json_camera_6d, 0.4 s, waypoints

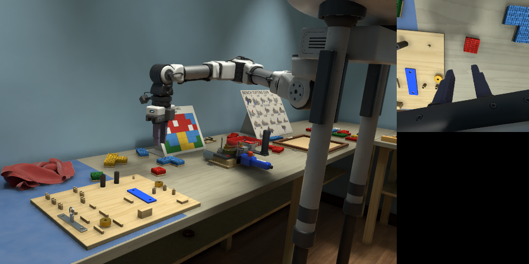R -130 30 1110, -6 98 20, 42 -16 89, 31. Base. Camera 397, 7 -98 -20
{"arm": {"position": [-0.130, 0.030, 1.110], "rotation": [-0.905, -0.141, 0.400, 0.420, -0.160, 0.893], "gripper": 0.031}, "base": [0.000, 0.000, 0.000]}

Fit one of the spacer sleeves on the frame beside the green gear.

{"arm": {"position": [-0.245, 0.067, 1.013], "rotation": [-0.844, -0.161, 0.512, 0.533, -0.136, 0.835], "gripper": 0.031}, "base": [0.000, 0.000, 0.000]}
